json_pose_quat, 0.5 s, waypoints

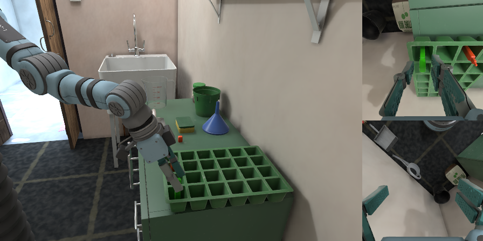R 553 -212 251, 0 0 -100, 0 100 0, 120. L 597 347 96, 31 28 -91, -66 75 0, 34. Camera 854 -14 472, -50 75 -44, 83 56 1
{"right": {"position": [0.553, -0.212, 0.251], "rotation": [0.001, 0.000, -1.000, 0.000], "gripper": 0.120}, "left": {"position": [0.597, 0.347, 0.096], "rotation": [0.201, -0.347, 0.913, 0.076], "gripper": 0.034}}

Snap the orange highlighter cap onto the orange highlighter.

{"left": {"position": [0.591, 0.357, 0.132]}}
